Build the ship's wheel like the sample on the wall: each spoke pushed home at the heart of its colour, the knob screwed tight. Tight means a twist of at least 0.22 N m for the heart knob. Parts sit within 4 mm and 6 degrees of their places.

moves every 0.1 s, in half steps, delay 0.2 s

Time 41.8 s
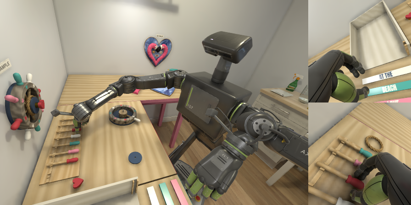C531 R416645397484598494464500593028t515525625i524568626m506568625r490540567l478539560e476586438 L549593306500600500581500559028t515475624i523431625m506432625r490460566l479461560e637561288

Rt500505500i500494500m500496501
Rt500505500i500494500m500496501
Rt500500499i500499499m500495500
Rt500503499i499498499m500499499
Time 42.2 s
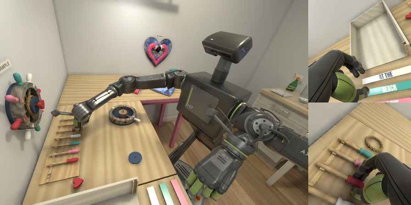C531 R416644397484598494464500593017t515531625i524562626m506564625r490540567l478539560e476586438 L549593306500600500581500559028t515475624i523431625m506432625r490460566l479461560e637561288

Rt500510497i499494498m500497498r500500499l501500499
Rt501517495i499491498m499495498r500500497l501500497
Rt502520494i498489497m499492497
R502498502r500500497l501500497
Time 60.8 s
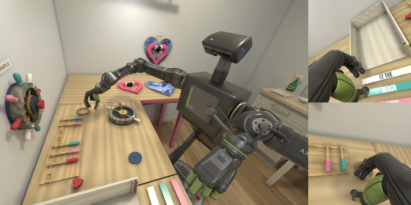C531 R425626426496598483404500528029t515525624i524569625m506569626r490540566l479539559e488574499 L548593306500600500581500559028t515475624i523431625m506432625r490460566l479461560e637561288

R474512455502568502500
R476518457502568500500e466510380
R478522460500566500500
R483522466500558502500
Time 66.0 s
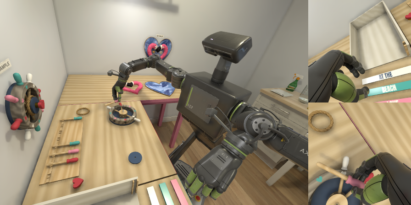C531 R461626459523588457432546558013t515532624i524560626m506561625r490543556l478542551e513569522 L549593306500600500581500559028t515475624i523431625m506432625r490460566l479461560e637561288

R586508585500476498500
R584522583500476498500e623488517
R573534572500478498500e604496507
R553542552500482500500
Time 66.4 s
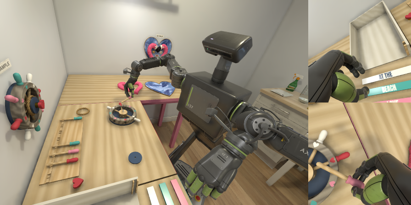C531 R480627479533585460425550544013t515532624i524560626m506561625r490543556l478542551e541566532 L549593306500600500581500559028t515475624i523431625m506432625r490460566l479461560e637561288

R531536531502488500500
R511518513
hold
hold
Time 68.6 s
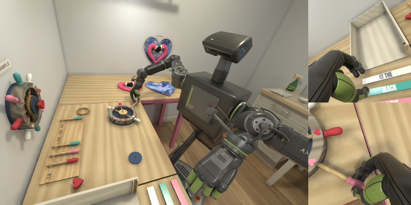C531 R489642484537585463421550535013t515532624i524560626m506561625r490543556l478542551e553566533 L549592306500600500581500559028t515475624i523431625m506432625r490460566l479461560e637561288

R477500449
R480498456
R484498464
R489498473
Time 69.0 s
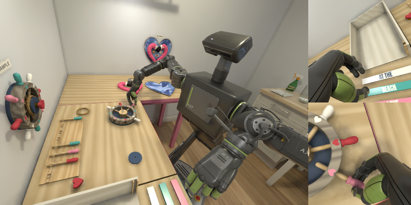C531 R484642474538585463421550535013t514532624i524560626m506561626r490543556l478542551e543568532 L549593306500600500581500559028t515475624i523431625m506432625r490460566l479461560e637561288

R494498481
R497498490
hold
hold
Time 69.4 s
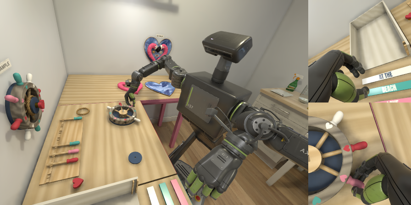C531 R482642469538585463421550535013t514532624i524560626m506561626r490543556l478542551e536569531 L549593306500600500581500559028t515475624i523431625m506432625r490460566l479461560e637561288

Rt501508497i499495498m500496498
Rt499500500i500499500m500499500
Rt500498500i500502500m500502500
Rt500496500i500505500m500505500
Rt501494500i500510500m500508500r500499502l500499501
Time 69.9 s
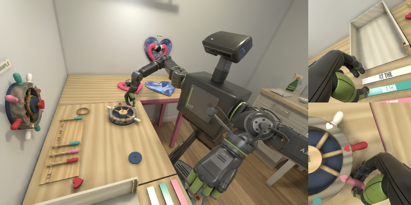C531 R482642469537585463421550535015t514531624i524560626m507561625r490543556l478542551e536569531 L549593306500600500581500559028t515475624i523431625m506432625r490460566l479461560e637561288

Ri500508500m500506500r500497503l500500503
Rt501497500i499504500m500503500r500498506l500499504
Rr500499504
R498492502l501498504
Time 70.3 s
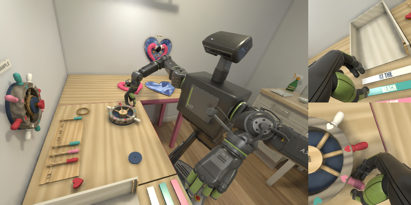C531 R482642469537585463421550535028t514525624i524568626m507568626r490542557l478541552e536569531 L549593306500600500581500559028t515475624i523431625m506432625r490460566l479461560e637561288

R493480507r500500502
R485460507502502502500r500500502l501499503e508504503
R478436498503506506500t500501500r500500502e502510500
R462432480507514513500r500500502l500500502
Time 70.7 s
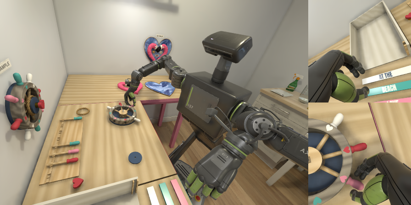C531 R481640469537585463421550535029t515525624i523568626m507569626r490541562l479539557e536569531 L549593306500600500581500559028t515475624i523431625m506432625r490460566l479461560e637561288

R438446455512522519500r500500502
R418464437516526524500r500500502
R409484430518528524500
R407494428518530524500
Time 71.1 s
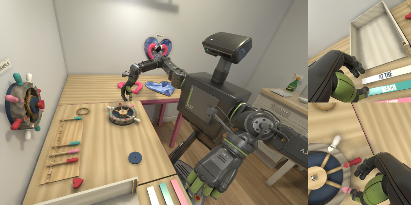C531 R472628466525590464421540546028t515526624i523568626m507569625r490540565l479539559e530570529 L549593306500600500581500559028t515475624i523431625m506432625r490460566l479461560e637561288

R409498426520530522500
R409498426522530522500e378516397
R409498426522530520500e391510386
R407498428520530518500
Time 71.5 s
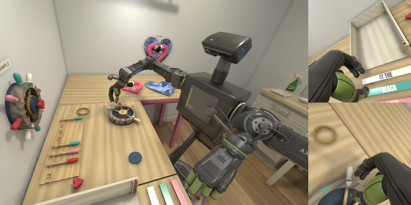C531 R451626451502597474428519567028t515526624i523568626m507569625r490540566l478539560e502573514 L548593306500600500581500559028t515475624i523431625m506432625r490460566l479461560e637561288

R407500428515528512500
R409506430507528507500
R408516434504530504500
R419528443500528502500
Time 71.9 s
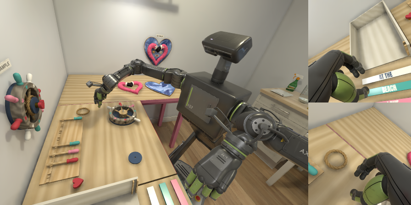C531 R429626435487599489444501583028t515526624i523568626m507569625r490540566l478539560e482575488 L548593306500600500581500559028t515475624i523431625m506432625r490460566l479461560e637561288

R438534457500522500500e484512404
R462528476500514500500
R485512492
hold
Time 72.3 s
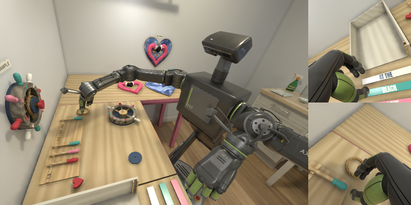C531 R412632422484599494462500592028t515526624i523568626m507569625r490540566l478539560e475579463 L548593306500600500581500559028t515475624i523431625m506432625r490460566l479461560e637561288

hold
hold
hold
hold
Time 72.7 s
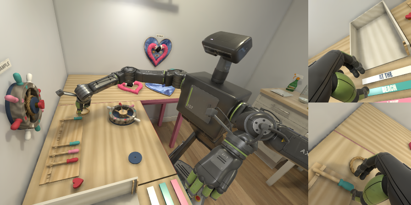C531 R410633421484599494464500593028t515526624i523568626m507569625r490540566l478539560e474579460 L549593306500600500581500559028t515475624i523431625m506432625r490460566l479461560e637561288

R502498502
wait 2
R502498502
hold
R502500500
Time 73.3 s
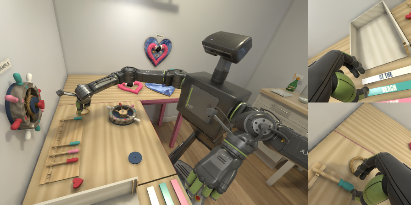C531 R410634421484599494464500593028t515526624i523568626m507569625r490540566l478539560e474579460 L549593306500600500581500559028t515475624i523431625m506432625r490460566l479461560e637561288

R496512500
R490528497
R490540497498498502500
R494542497
R498532502500500500500
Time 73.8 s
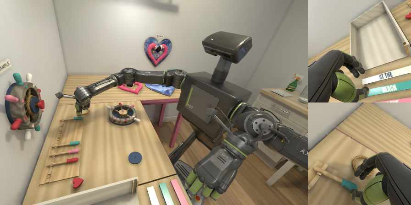C531 R408638421484599494464500593028t515526624i523568626m507569625r490540566l478539560e474581458 L549593306500600500581500559028t515475624i523431625m506432625r490460566l479461560e637561288

R500518502
R502508500
hold
hold
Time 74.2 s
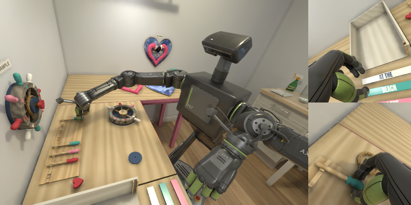C531 R407644421484598494463500593028t515526624i523568626m507569625r490540566l478539560e475585456 L549593306500600500581500559028t515475624i523431625m506432625r490460566l479461560e637561288

R502500500m500499500
Rt500504500i500494500m500495500
hold
Rt500504500i500494500
Rt500504500i500494500m500495500
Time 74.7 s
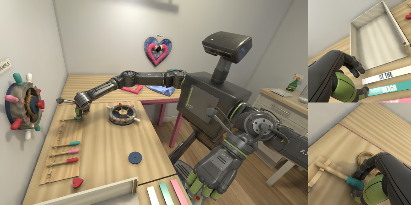C531 R407644421484598494463500593024t515527624i523566626m507567625r490540566l478539560e475585456 L549593306500600500581500559028t515475624i523431625m506432625r490460566l479461560e637561288

Rt500504500i500494500
Rt500504500m500495500
Rt500499500i500499499m500495500
Rt500504499i500496499m499499500
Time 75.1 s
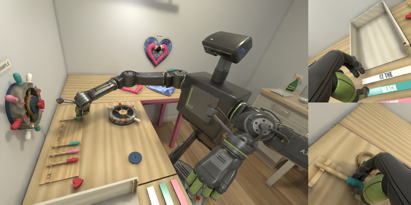C531 R407644421484598494463500593016t515530625i524560626m507562625r490540566l478539560e475585456 L549593306500600500581500559028t515475624i523431625m506432625r490460566l479461560e637561288

Rt501511497i499493498m499497499r500500499l500500498
Rt502518494i498490497m499496497r500500497l501500497
Rt502520494i498490496m500494497
R502492500i498489496m500493497r500500497l501501497
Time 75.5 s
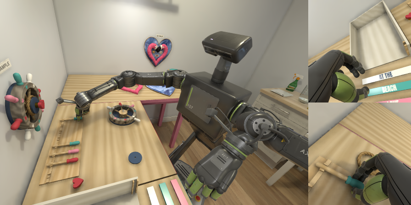C531 R407645421484598494463500593014t515531624i524559626m506561625r490540565l479539558e475585456 L549593306500600500581500559028t515475624i523431625m506432625r490460566l479461560e637561288

R502482500t502518494r500500497
R502468500l500500498
R502456500r500500497l500500498
R502434502e497466508
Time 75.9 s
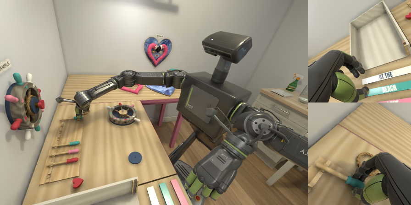C531 R407642420484598494463500593013t515532624i524559626m507561625r490540561l479540555e475584457 L548593306500600500581500559028t515475624i523431625m506432625r490460566l479461560e637561288

R502418502r500501497l500501498
R502422502
R502440500
R502466500r499501498l500501498
